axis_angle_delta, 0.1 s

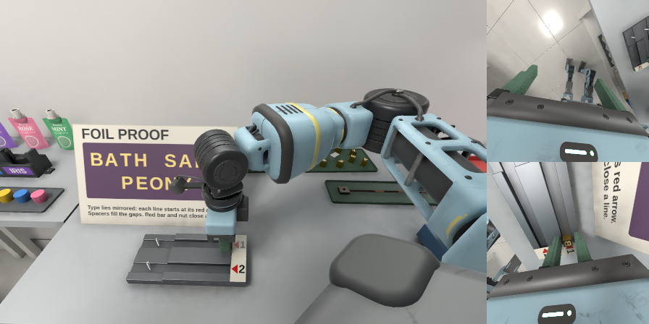R 432 -202 841, 0 0 -100, 75 -66 0, 26. L 380 209 1106, -1 0 -100, 0 -100 0, 110. Base. Head -40 38. Camera 203 -56 1252, 60 -51 -61, -64 -76 0

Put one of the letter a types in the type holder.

right position: -0.2 -0.8 1.9; rotation: 0.00 -0.01 -1.00 2.5
left position: 0.0 0.0 0.0
base: 0.0 0.0 0.0
head: 0.1 0.0
